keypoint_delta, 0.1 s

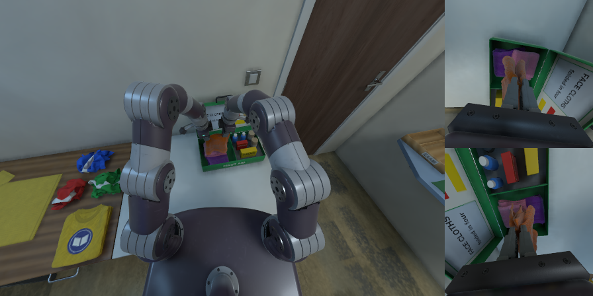R 13 607 527, -15 98 13, 20 16 -97, 10. L -85 605 501, 8 97 21, -21 -19 96, 10. Base. Head 0 54. Camera 842, 0 81 58, 100 0 0

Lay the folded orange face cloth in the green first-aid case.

R496504512500499503498500512 L495504513502499501500498510 B500500500 E500500
